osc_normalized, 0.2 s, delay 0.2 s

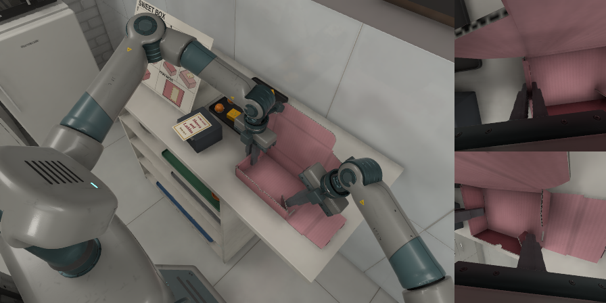R 530 -113 43, -15 42 -89, -8 -91 -41, 0. L 565 77 30, 0 0 -100, -1 -100 0, 9. Camera 128 -266 819, 41 43 -80, 72 -69 0

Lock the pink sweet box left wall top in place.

[-0.029, 0.172, 0.125, 0.090, -0.312, 0.092, 0.99, 0.000, -0.002, 0.000, 0.000, 0.000, 0.000, 1.00]
